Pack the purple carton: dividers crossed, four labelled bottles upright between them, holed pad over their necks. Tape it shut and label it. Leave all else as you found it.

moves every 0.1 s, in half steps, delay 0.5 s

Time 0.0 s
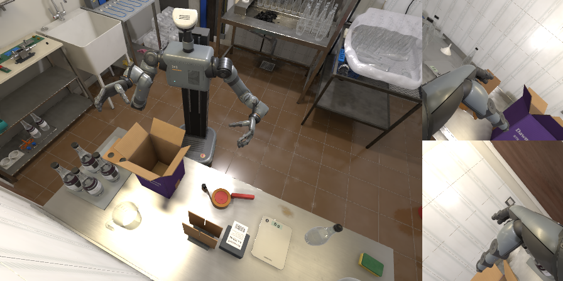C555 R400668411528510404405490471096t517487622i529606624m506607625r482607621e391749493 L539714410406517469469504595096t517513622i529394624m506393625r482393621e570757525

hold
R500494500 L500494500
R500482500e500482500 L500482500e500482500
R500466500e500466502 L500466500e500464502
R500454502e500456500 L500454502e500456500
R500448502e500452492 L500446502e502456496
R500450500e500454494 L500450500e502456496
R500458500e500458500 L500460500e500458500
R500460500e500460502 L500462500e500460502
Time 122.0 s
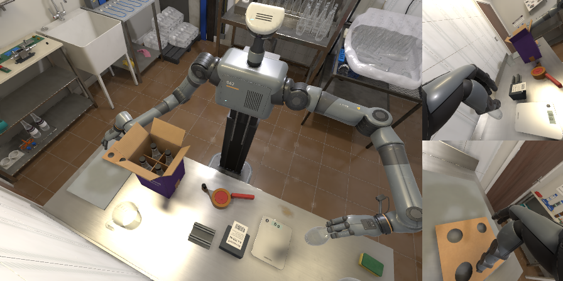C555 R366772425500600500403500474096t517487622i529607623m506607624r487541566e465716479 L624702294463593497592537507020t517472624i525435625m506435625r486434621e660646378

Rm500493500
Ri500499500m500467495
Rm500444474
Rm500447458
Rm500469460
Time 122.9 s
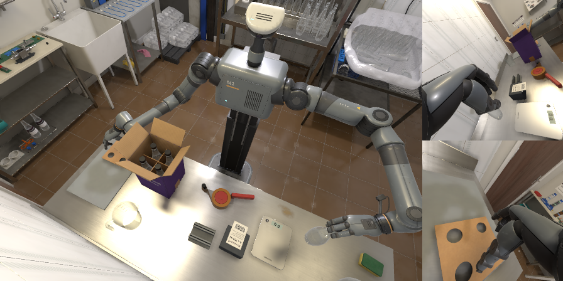C555 R366772426500600500403500475081t517487622i529605623m506563611r487541566e466716479 L624702294463593497592538507020t517472624i525435625m506435625r486434621e660646378

R502516500
R506532500
R508550500
R508558500
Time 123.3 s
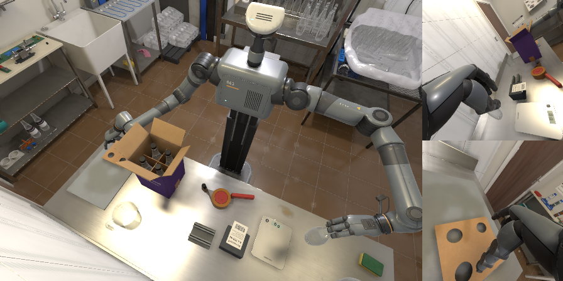C555 R366772426500600500403500475071t517487622i529605623m506543578r487541566e466716479 L624702294463593497592537507020t517472624i525435625m506435625r486434621e660646378

R504556500
R502550500
R500542500
R500532500
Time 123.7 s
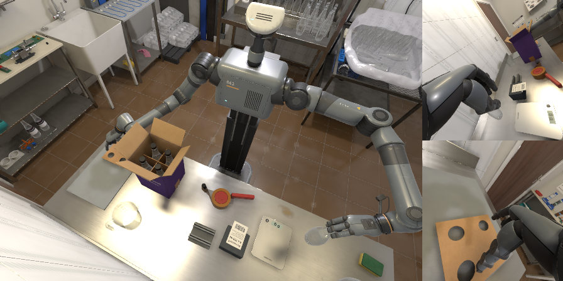C555 R367777426500600500403500475071t517487622i529605623m506544575r487541566e466716478 L624702294463593497592538507020t517472624i525435625m506435625r486434621e660646378

R500516500
hold
R500500500
Rt500503501i499492502
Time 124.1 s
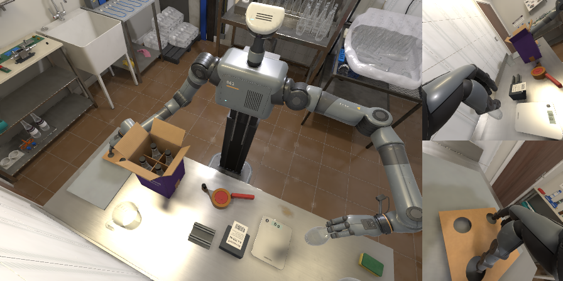C555 R368789426500600500403500475071t517487622i529605623m506544575r487541566e467717475 L624702294463593497592537507020t517472624i525435625m506435625r486434621e660646378

Rt500508502i499489502
Rt500512502
Rt500510501i499494500
Rt500505500i500496500
Rt500503500i500496500
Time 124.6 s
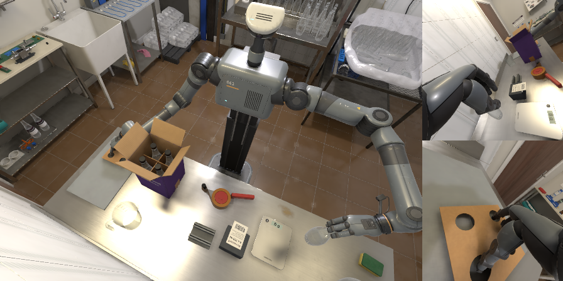C555 R368792426500600500403500475071t517487622i529605623m506544575r487541566e467717473 L624702294463593497592537507020t517472624i525435625m506435625r486434621e660646378

Rt500501500i500498500
Rt500506501i500494501m500500498r500500499
Rt499500500i500499500m500500499r500500501
Rt500504500i500496500r500499500
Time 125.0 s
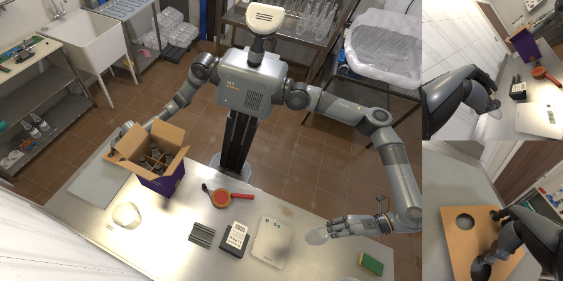C555 R368792426500600500403500475054t517499624i528594625m506544575r487541566e467717473 L624702294463593497592537507020t517472624i525435625m506435625r486434621e660646378

Rt500508500i499493500m500500498r500500498
Rt501511500i500490500m500500497
Rr500500497
Rt501508500i500493500m500500497r500500497
Rt500499500i500501500m500500497r500500497
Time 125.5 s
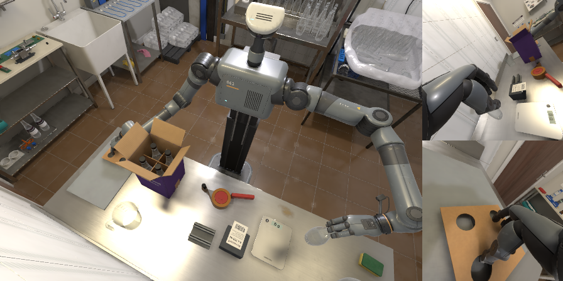C555 R368792426500600500403500475050t517500624i527590625m506544574r487541566e467717473 L624702294463593497592538507020t517472624i525435625m506435625r486434621e660646378

Rr500501498
Rm500500501r500500501
R500496500m500500503r500500503
R500482500
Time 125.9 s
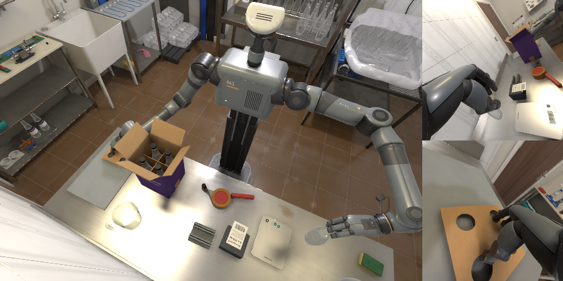C555 R368792426500600500403500475047t517503624i527588625m506544571r487541564e467717473 L624702294463593497592538507020t517472624i525435625m506435625r486434621e660646378

R500464500t501502500i500499500m500500503r500500502
R500438502
R502416502i500498500m500500501
R502402500
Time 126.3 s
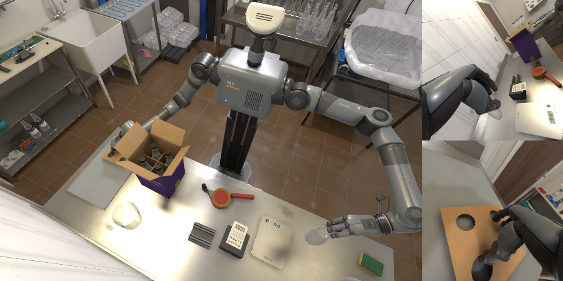C555 R368792426500600500403500475050t517501623i527590625m506544569r487541561e467717473 L624702294463593497592537507020t517472624i525435625m506435625r486434621e660646378

R502398500500498500500
R500394500i500499500
R500396500
R500396500r500500501e479482519
